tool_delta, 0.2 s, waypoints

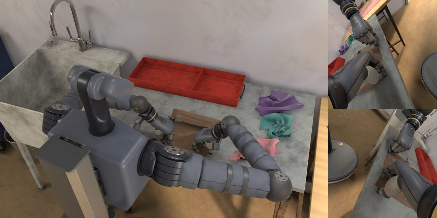R 98 1127 928, 1 100 0, -89 1 46, 23, tips 15 19 124, 15 71 125, 7 44 73, -10 40 66, -22 39 60. L -60 1129 992, 0 100 0, -97 0 26, 0, tips 10 -41 122, 17 -51 123, 6 -45 63, -11 -43 56, -22 -42 51. Base. Camera 1141, -4 68 73, 100 6 0

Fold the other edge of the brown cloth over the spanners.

R499497505500500500519t500489499i499516500m500500501r500500499l500500500 L499500504500500500500t509473487i505523487m500500501r500500500l500500500 B500500500
